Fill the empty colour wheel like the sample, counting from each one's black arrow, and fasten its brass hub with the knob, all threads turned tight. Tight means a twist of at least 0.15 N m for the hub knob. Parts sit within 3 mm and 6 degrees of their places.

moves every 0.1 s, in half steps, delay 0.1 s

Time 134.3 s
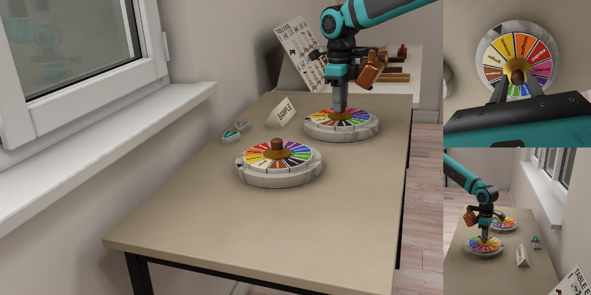C522 R570596533499600500549500587037

R501498497501370502500
R501498498500368502500
R502498498502368500500
R502496498502368500500
R501496496502368501500
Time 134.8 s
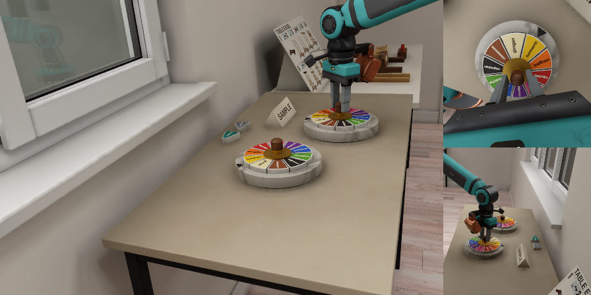C522 R571597534499600500458500591037

R502496497502368501500
R503498497501368501500
R502498499501368502500
R502498499502368499500
R501496498502366500500
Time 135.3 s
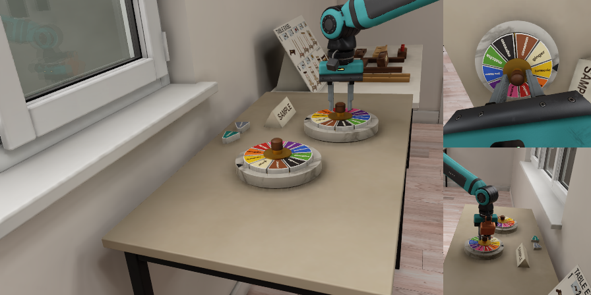C522 R571597533499600500401499515037

R502496498502366500500
R500496498500368502500
R501498498499368502500
R501498498502368501500
R501498499501368501500
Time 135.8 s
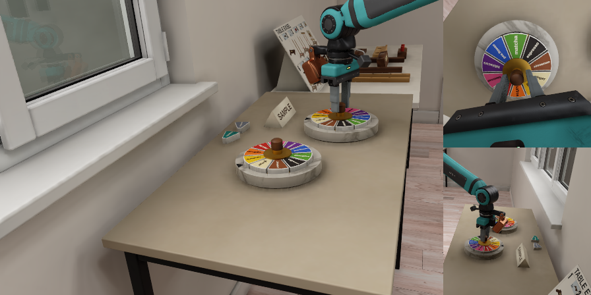C522 R571596534499600500433499426037

R500496497501368502500
R501496497500368500500
R501496498500368500500
R502498498502368500500
R502498498502368500500
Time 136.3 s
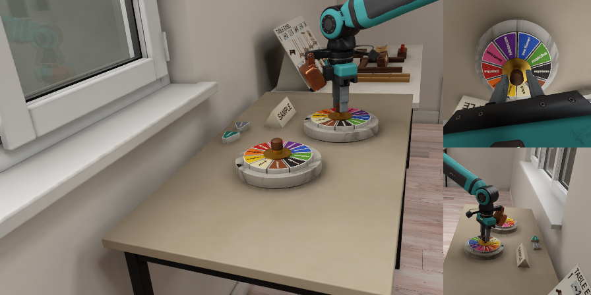C522 R571596533499600500525500403037

R503498499502368501500
R501496498500368500500
R501496499500368500500
R500496497500368500500
R501498497500370500500
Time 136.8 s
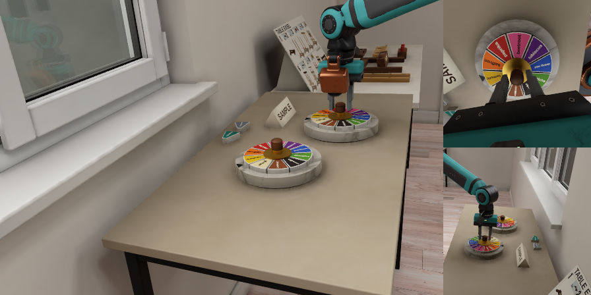C522 R571596533499600500594501467037

R501498498500388500500
R502498498500414500500
R502496498500448500500
R500496498
hold
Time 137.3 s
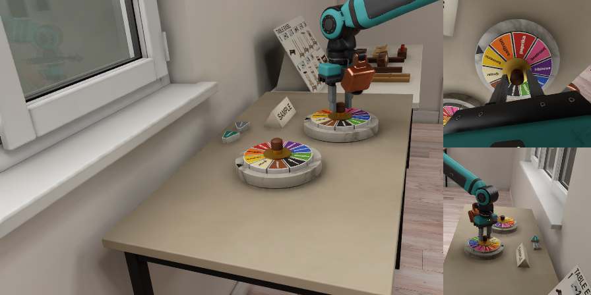C522 R571596533499600499594501533037

R501498498
hold
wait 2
R501496498502510501482
R501496498502526501500
R501496498500562500500
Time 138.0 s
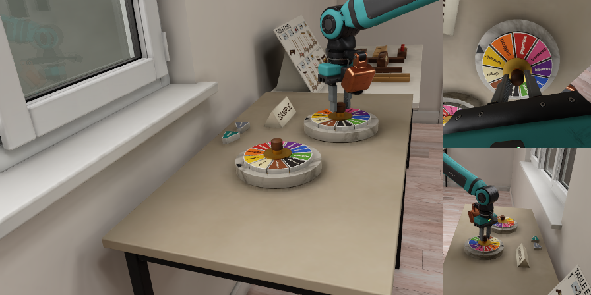C522 R571597534499600500595501532026

R501496498500598500500
R500496498500622500500
R502496498500630500491
R502496498498632500500
R501496497498632501500
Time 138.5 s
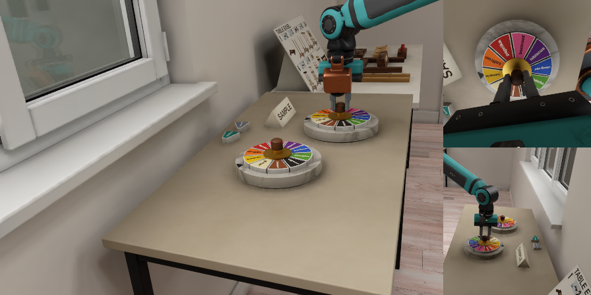C522 R571597534499600500591501458026

R501496497498632501500
R500496497500632500500
R502496497500632500500
R502496496500632500500
R501496496498632499500
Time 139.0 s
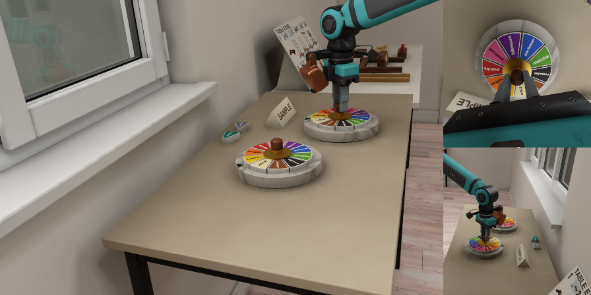C522 R571597534499600500515500401026

R502496496498632500500
R501496496498632500500
R501496497498632501500
R502496496498632501500
R502496496497634500500
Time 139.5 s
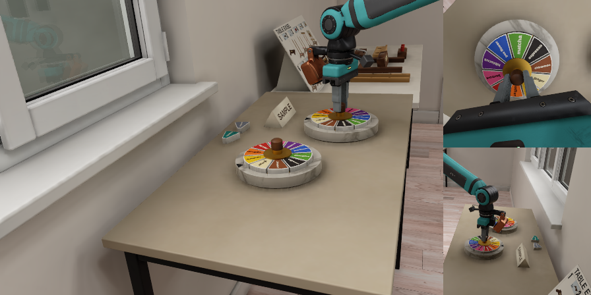C522 R571597534499600500426499432026

R501496496498634499500
R502496496498632499500
R501496496498632500500
R500496496498632500500
R501496496498632500500
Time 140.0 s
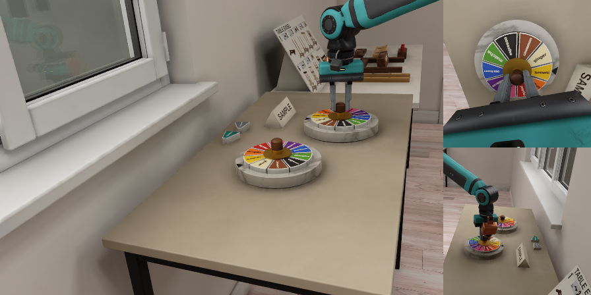C522 R571597534499600500403499524026

R501496497500632500500
R501496497500632500500
R500496497499632499500
R501496496497632500500
R502496496497632501500
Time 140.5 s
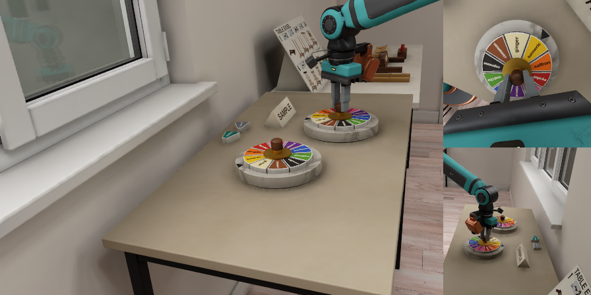C522 R571597534499600500466499594026

R501496496498634500500
R500496496498630500500
R501496496498610500500
R501496497498586501500
R501496497498552501500
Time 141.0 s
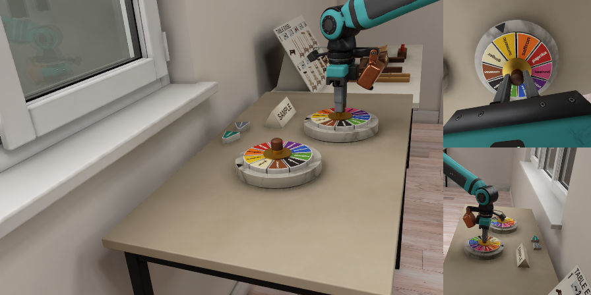C522 R571597534499600501554500584026

hold
R500496497498508501500
hold
hold
hold
R500496497499488501511
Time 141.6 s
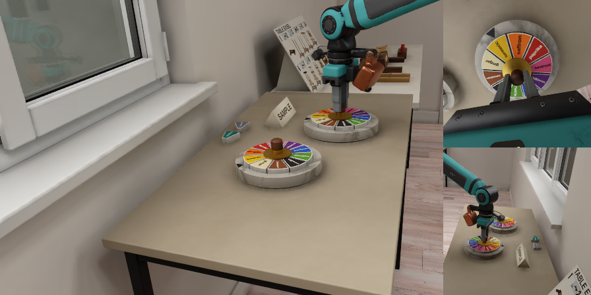C522 R571597534499600500567500574026

R500496497499472501500
R500496497500438500500
R502496499500404500500
R503496498500380500500
R503498497501370502500
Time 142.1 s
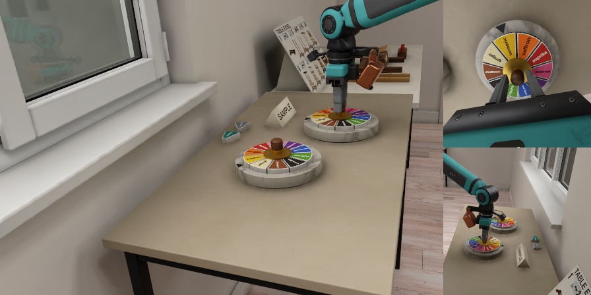C522 R570596533499600500542501591037

R501498498502368501500
R502498498502368500500
R500496498502368500500
R501496498502368501500
R501496498502368501500
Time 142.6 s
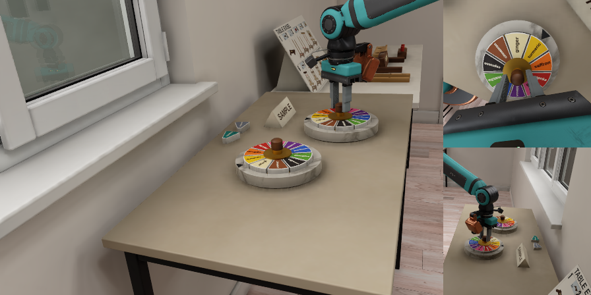C522 R571597534499600500449500586037

R503496497501368501500
R502498499501368502500
R501498497501368502500
R501498498502368501500
R502496498502368500500
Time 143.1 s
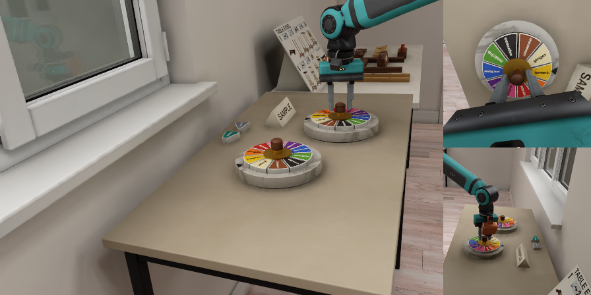C522 R571596534499600499400499505037

R502496498502368500500
R501496498502368501500
R501498498502368501500
R501498499501368501500
R502498499500366500500
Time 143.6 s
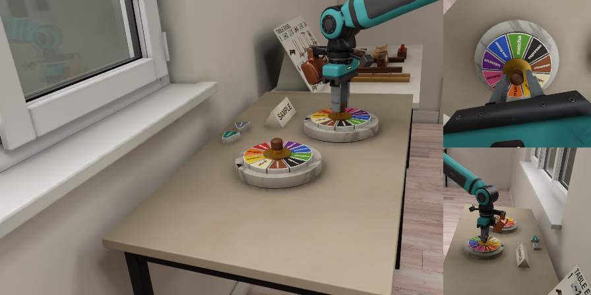C522 R571596533499600500440500420037

R501496497500366500500
R501496498500368500500
R502496498500368500500
R502498498500368500500
R501498498502368501500
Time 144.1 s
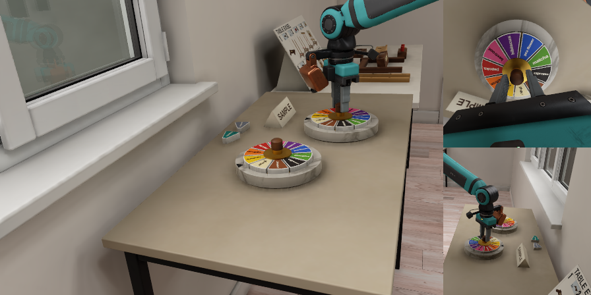C522 R571596533499600500534500406037

R501498498502368501500
R500496497501368501500
R502496499500368500500
R501496497500372500500
R501498498500390500500
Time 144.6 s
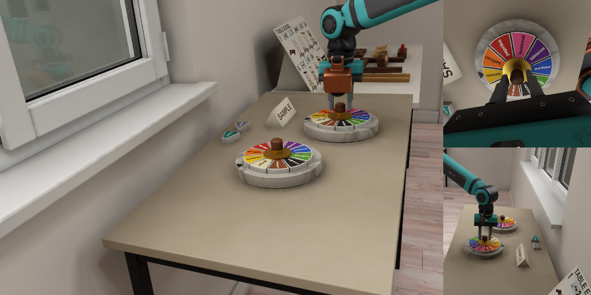C522 R571596533499600500597501476037

R502498498500414500500
R502498498500448500500
hold
R501496498502492501500
hold
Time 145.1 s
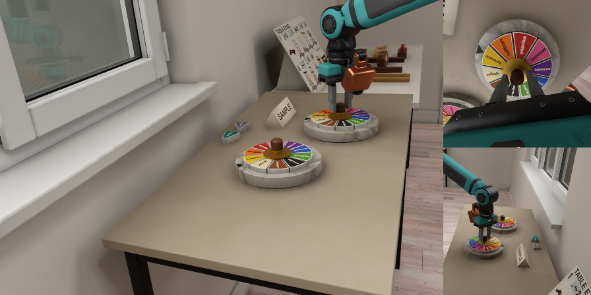C522 R571597534499600499594501534037

hold
hold
R501498498500512500482
R501498498500528500500
R501498498498564499500
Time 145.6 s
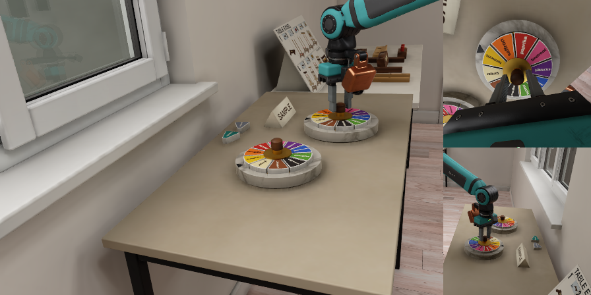C522 R571596534499600500594501533034

R501498498498596499500
R500498498498620500500
R502498498500630500491
R502498498500632500500
R501498497500632500500
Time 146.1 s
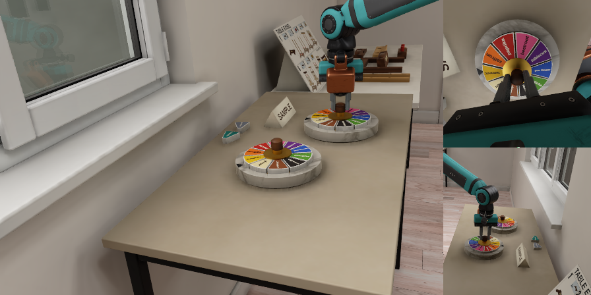C522 R571596534499600500594501467026

R501498497500632500500
R500496497500632500500
R502496497498632499500
R502496496498632499500
R501496496498632499500
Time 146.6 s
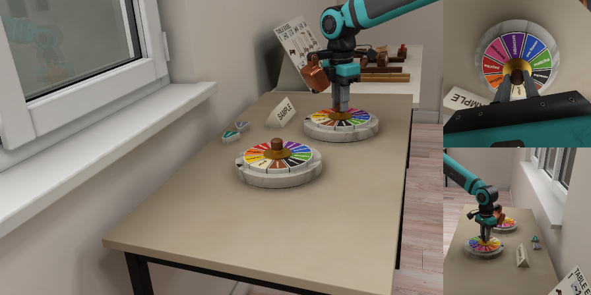C522 R571597534499600500525501403026

R502496496498634500500
R502496498498634500500
R501496497498632501500
R502496496498632501500
R502496496500632500500
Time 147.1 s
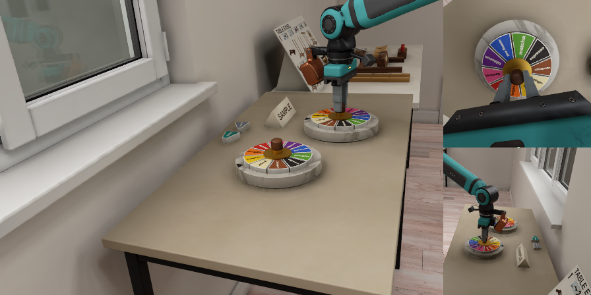C522 R571597534499600500433499426026

R501496496498632499500
R502496496498632499500
R501496496498632500500
R502496496498634500500
R501496496498634500500
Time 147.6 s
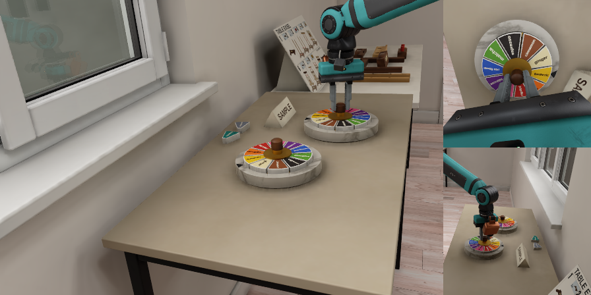C522 R571597534499600500401499514026

R501496496498632501500
R501496497499632498500
R500496497499632499500
R501496496498632499500
R502496496497632501500
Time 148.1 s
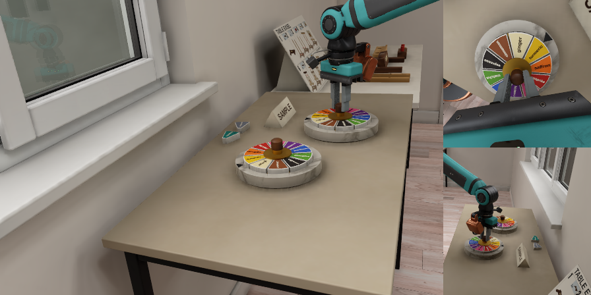C522 R571597534499600500457499590026

R501496496498632501500
R500496496498630500500
R501496496498612500500
R501496497498586501500
R501496497498552501500
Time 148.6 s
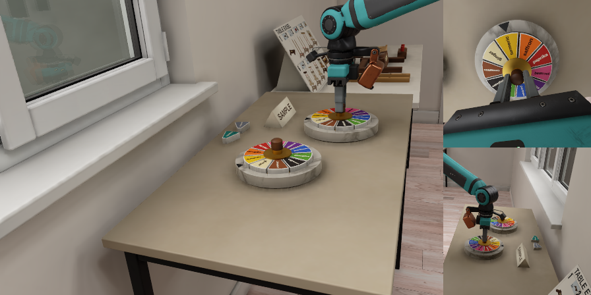C522 R571597534499600501549500587026

hold
hold
hold
hold
R500496497499490501511
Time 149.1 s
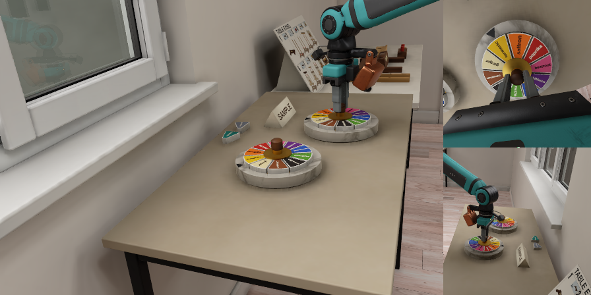C522 R571597534499600500567500574026

R500496497500474500500
R500496497500440500500
R502498499500408500500
R502498499500384500500
R501498497500376500500
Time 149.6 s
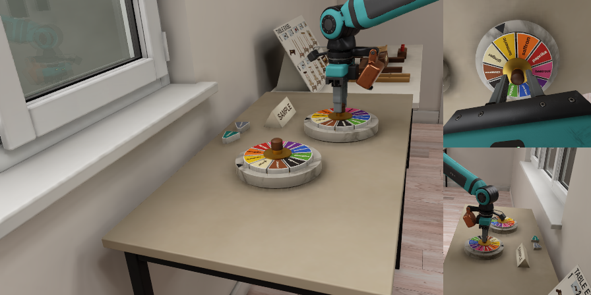C522 R570596533499600500543500590037

R501496498502372501500
R502496498502372502500
R502496498502372500500
R501498498502372501500
R501498498502372501500
